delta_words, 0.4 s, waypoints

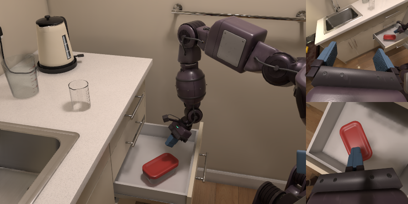R 73 892 1087, -58 78 -23, -41 -4 91, 0. L 284 383 428, -82 29 49, 57 41 71, 94. Camera 1536, 0 53 85, 100 0 0

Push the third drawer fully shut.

R right 128 down 1 near 11 tipnear 2 cw 25 tipleft 6 L right 0
